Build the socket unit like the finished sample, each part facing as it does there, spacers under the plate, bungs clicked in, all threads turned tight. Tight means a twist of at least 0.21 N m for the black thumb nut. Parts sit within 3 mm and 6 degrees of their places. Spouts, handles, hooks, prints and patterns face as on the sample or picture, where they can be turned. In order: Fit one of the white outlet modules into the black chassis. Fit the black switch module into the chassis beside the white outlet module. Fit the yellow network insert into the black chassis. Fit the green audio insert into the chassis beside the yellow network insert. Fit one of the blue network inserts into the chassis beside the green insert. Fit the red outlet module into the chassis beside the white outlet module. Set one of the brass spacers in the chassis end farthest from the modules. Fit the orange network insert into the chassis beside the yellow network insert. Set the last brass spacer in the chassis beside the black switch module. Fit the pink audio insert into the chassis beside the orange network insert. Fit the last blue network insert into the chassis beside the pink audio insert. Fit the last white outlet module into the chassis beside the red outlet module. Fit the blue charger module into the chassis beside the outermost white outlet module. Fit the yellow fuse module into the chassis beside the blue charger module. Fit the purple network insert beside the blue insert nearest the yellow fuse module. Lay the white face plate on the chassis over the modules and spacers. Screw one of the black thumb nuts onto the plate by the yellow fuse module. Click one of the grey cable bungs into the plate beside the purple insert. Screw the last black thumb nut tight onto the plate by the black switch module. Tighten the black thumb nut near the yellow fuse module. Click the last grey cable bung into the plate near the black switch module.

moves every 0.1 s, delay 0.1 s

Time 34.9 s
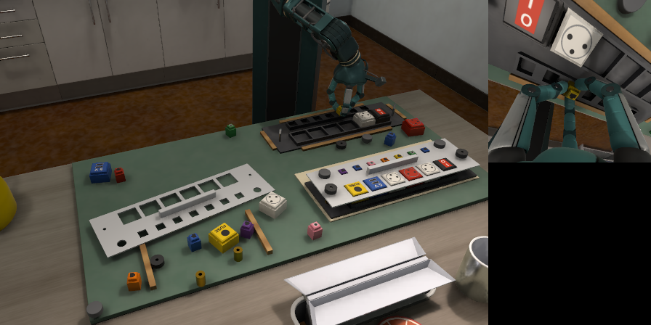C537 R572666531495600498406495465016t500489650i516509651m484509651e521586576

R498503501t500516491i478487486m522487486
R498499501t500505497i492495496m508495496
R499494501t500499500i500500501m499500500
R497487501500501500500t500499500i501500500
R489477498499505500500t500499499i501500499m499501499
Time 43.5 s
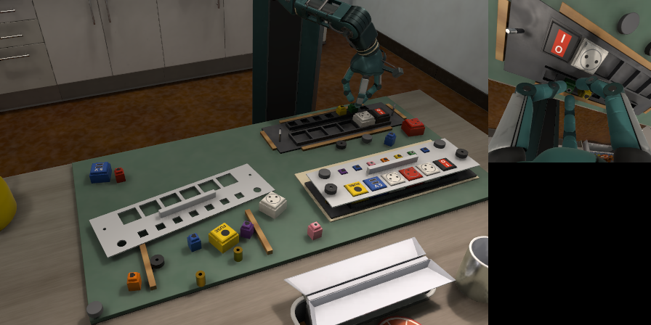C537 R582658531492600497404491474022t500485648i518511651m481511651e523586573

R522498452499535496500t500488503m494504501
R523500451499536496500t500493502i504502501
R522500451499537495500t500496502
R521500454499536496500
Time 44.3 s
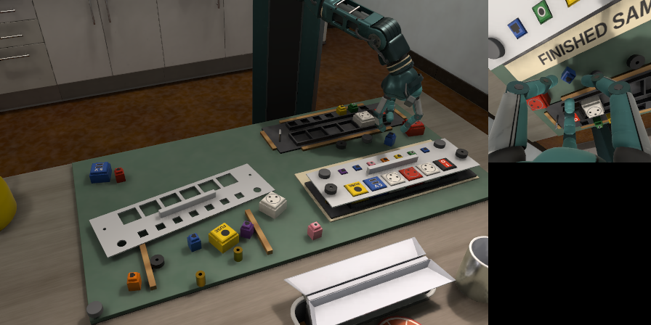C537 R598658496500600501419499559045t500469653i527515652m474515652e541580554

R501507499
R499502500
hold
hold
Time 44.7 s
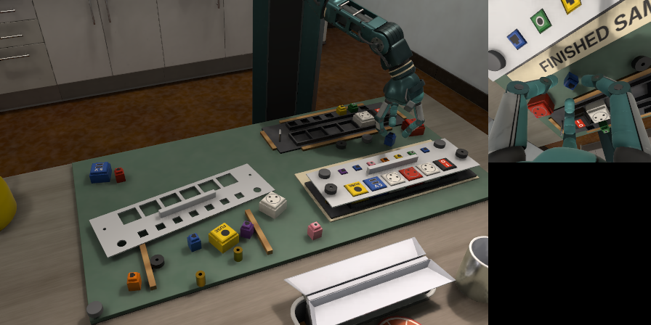C537 R598660495500600500421500562045t500469653i527515652m474515652e543579552

hold
R501506500500501500500t500504499i498499500m501499500
R501512501t500509499i493496500m506496500
R500517501500501500500t500512500i490494500m509495501
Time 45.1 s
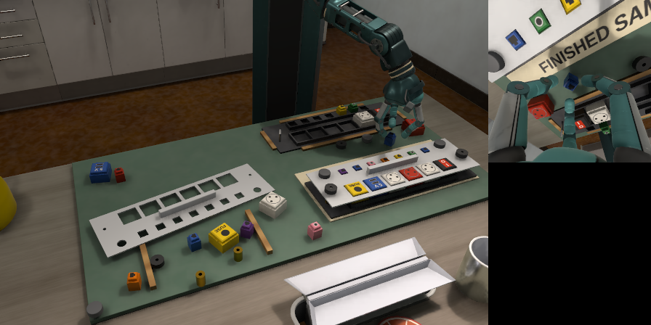C537 R598661495500600500422500562042t500471652i526515652m474515652e543579552

R500516500t500511500i490494500m510494500
R499511500t500510500i490494500m510494500
Rt500503499i496497498m505497498
Rt500508495i486492492m514492492
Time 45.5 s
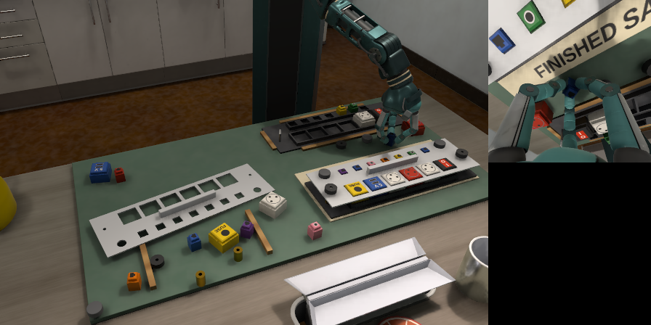C537 R598666495500600500422500563020t500485652i517510654m482510654e545578549

Rt500516489i475486482m525486482
Rt500521487i469482477m531482477
Rt500518488
Rt500517490
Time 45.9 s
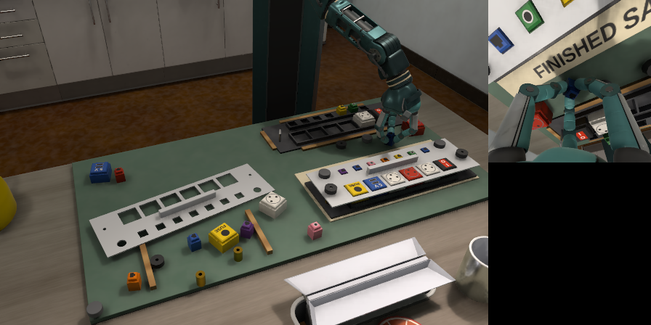C537 R598667495500600500422500563017t500487649i516509652m484509652e545578549

hold
R500498500m530483478
R500493500m530483478
R500486502500499500500
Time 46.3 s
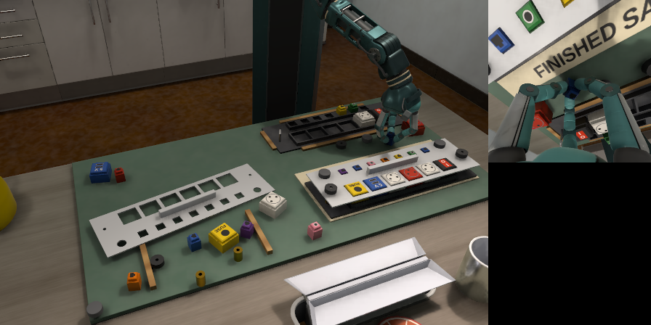C537 R598666495500600500422500563016t500488649i516509652m484509652e545578549

R499475510500493500500
R496469521500485500500
R493474535499475502500
R490485546499468504500
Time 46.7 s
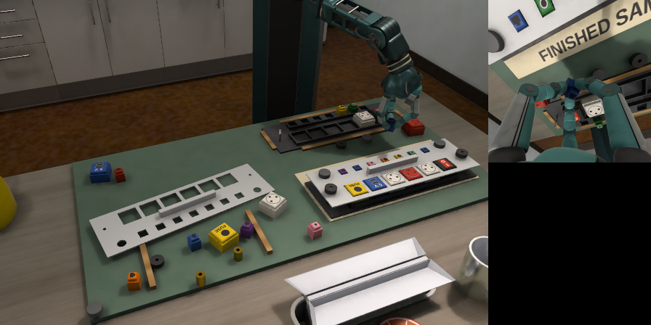C537 R597656501500600500414500552016t500488649i516509652m484509652e540581555

R490494552500464505500
R490498553501463505500
R491501553502462505500t500516491i469484477m530484478
R491503551502464505500i469484477m530484478
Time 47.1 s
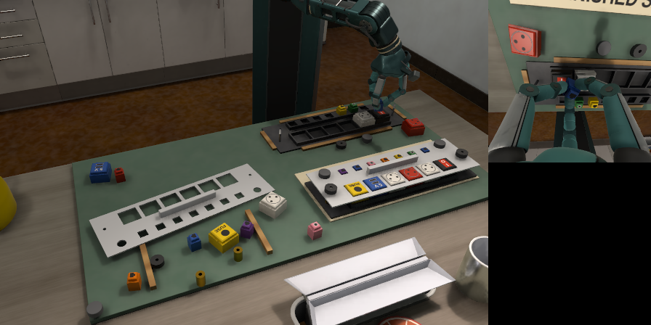C537 R593653522494600497400494504016t500488649i516509652m484509652e531584566

R492510542502470504500i469484477m530484477
R493518531503478503500i469484477m531484477
R496521517502488501500i469484478m531484478
R499517506501495500500i469484477m530484478
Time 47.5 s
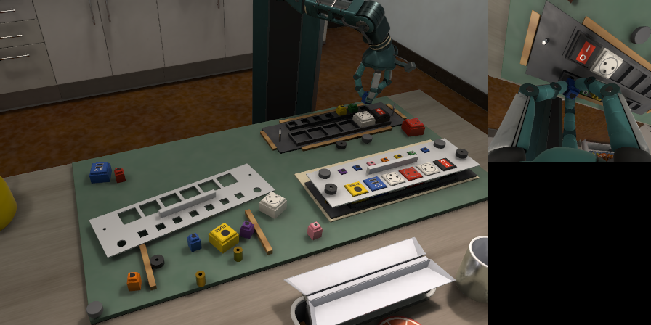C537 R590658537490599496407489466016t500487649i516509652m484509651e527585571

R500510501i469484477m531484478
Ri469484477m531485478
Ri469484477m531485478
Ri469484477m531485478
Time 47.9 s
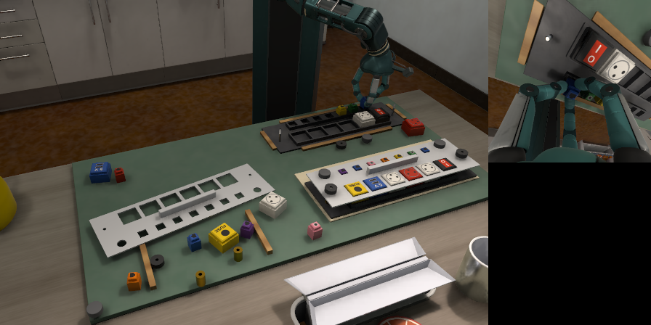C537 R590662538490599496407490464016t500487649i516509652m484509651e528585571

Ri469484477m531485478
Ri469484477m531485477
Ri469484477m531485477
Ri469484477m531485477
Ri469484477m531485477
R499501500i469485477m531485477
R499503500i469485477m531485477
R499506500t500515491i469485477m531485477
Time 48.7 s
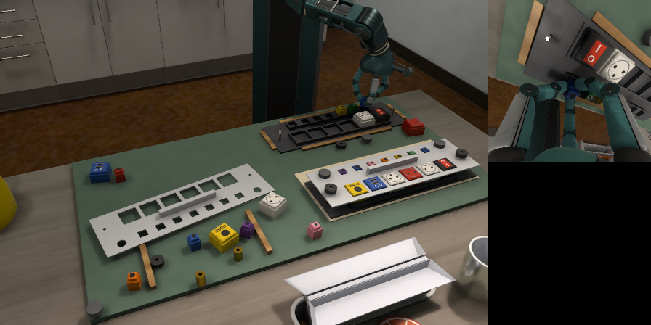C537 R590662538490599496407490464016t500487649i516509652m484509651e528585571

R500509499i469485477m531485477
R500511499i469485477m531485477
R500513500i469485477m531485477
R499510500t500515492i469485477m531485478
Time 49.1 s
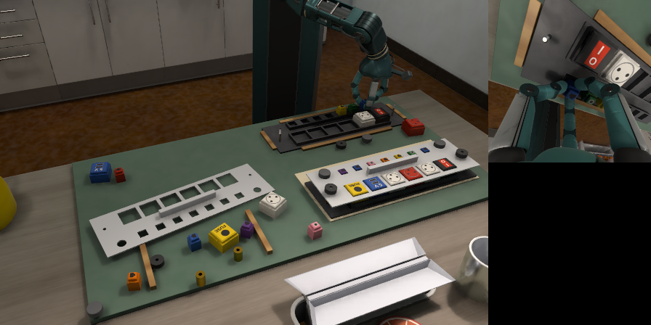C537 R590665538490599496407490464016t500488649i516509651m484509651e528585570

R499507500t500518489i471483479m529483479
hold
hold
R499503500t500509495i484491491m516491491
R499499500t500499500i499500500m501500500
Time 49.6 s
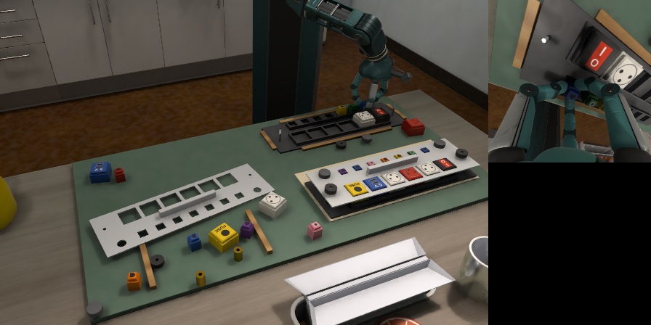C537 R590666538490599496407490465016t500488649i516509651m484509651e529585570

R499494500i501500500m499500500
R500486500t500499500i501500500m499500500
R503472497499503500500t500499499i501500499m499500499
R509463492499507499500t500498500i501501499m499501499
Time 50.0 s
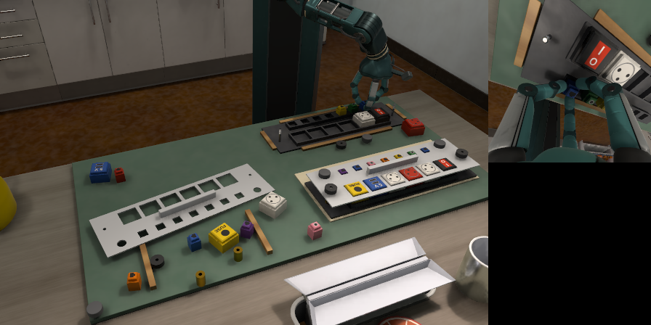C537 R590663538490599497407490464021t500486650i518510652m481511652e528585571

R525473477500518497500t500488502i508504501m492504501
R541488461500528495500t500482503i513507501m487508501
R551498452500535494500t500478502i516509501m483510501
R551501453501535493500t500481501i514508500m486508500
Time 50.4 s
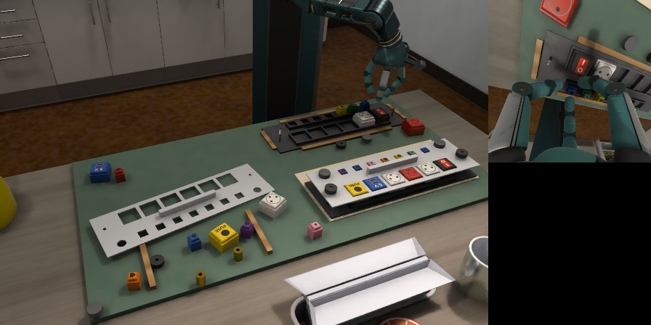C537 R599653529493600498401493487037t500475651i524514652m476514652e533584566

R542507462501529494500i510506500m491505500
R529513473500521497500i505503500
R514517486499512499500
R505515495
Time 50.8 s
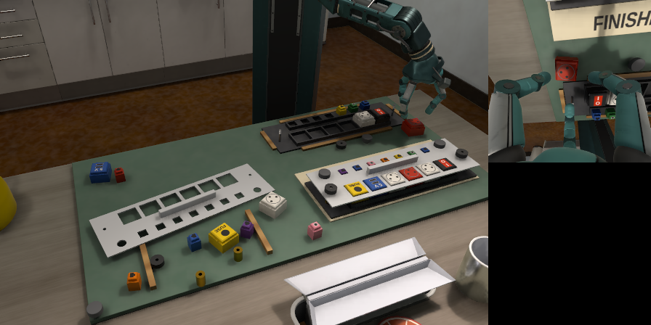C537 R616656513499600501404499527070t500457652i537522652m462522652e549578555

R500510500
hold
hold
hold
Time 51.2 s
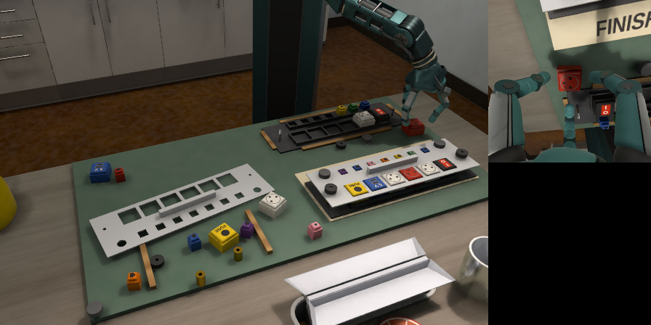C537 R618660512500600500405500531071t500456652i538522652m462522652e552576553

hold
R500506501t500505500i495497500m504497500
R500513501t500511500i491495500m509495500
R500517501500499500500t500511500i490494500m510494500
R500517500t500511500i490494500m510494500
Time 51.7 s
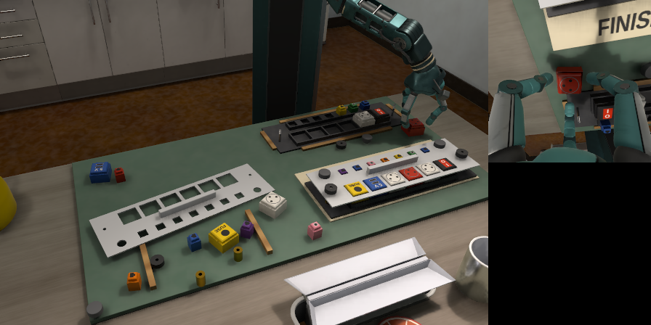C537 R618663512500600500405500531058t500464652i532519652m467519652e553576552

R500511500t500502500i497498500m503498500
Rt500510497i486492495m512493496
Rt500519492i474485487m522487489
Rt500526488i467481481m528484483
